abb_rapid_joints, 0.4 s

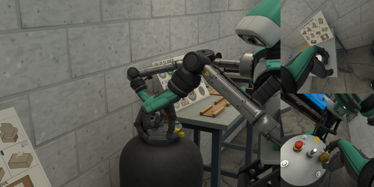R joints 99 20 -104 50 -52 107 51, 521 -138 78, -1 0 -100, -95 32 1, 40, tips 13 19 124, 25 73 125, 6 76 125, -10 43 56, -22 42 51. L joints 136 114 -96 137 82 -91 31, 339 399 231, 0 -1 -100, -99 -17 1, 44, tips 15 -17 125, 24 -76 125, 6 -77 125, -10 -40 66, -22 -39 60. Torso joints 248. Base. Camera 90 1193 567, 34 -91 -26, -94 -34 -3
T_ROB_R: MoveAbsJ [99.4,19.7,-103.8,50.4,-51.7,106.6,50.8], vmax, fine, tool0;
T_ROB_R: g_MoveTo 40.1;
T_ROB_R: Set_thumb [13.2,19.2,124.0];
T_ROB_R: Set_index [24.6,72.6,125.4];
T_ROB_R: Set_middle [5.8,76.0,125.3];
T_ROB_R: Set_ring [-10.1,43.4,55.7];
T_ROB_R: Set_little [-22.0,41.6,50.7];
T_ROB_L: MoveAbsJ [135.8,113.6,-95.7,136.9,81.8,-90.7,31.5], vmax, fine, tool0;
T_ROB_L: g_MoveTo 44.2;
T_ROB_L: Set_thumb [15.1,-17.2,124.5];
T_ROB_L: Set_index [23.8,-76.1,125.4];
T_ROB_L: Set_middle [6.4,-76.7,125.4];
T_ROB_L: Set_ring [-9.6,-40.4,66.4];
T_ROB_L: Set_little [-21.7,-39.5,59.6];
Set_torso [248.4];
Set_base [0.0,0.0,0.0];

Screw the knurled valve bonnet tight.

T_ROB_R: MoveAbsJ [102.4,11.4,-110.9,52.6,-67.1,114.7,10.6], vmax, fine, tool0;
T_ROB_R: g_MoveTo 44.2;
T_ROB_R: Set_thumb [14.4,17.0,123.9];
T_ROB_R: Set_index [23.6,76.1,125.4];
T_ROB_R: Set_middle [5.8,76.6,125.2];
T_ROB_R: Set_ring [-9.9,40.2,63.5];
T_ROB_R: Set_little [-21.2,39.7,57.0];
T_ROB_L: MoveAbsJ [135.7,113.7,-95.8,137.0,81.7,-90.5,31.4], vmax, fine, tool0;
T_ROB_L: g_MoveTo 44.1;
T_ROB_L: Set_thumb [15.1,-17.3,124.5];
T_ROB_L: Set_ring [-9.6,-40.4,66.5];
T_ROB_L: Set_little [-21.3,-39.5,58.9];
Set_torso [249.4];
Set_base [-0.1,0.0,0.0];
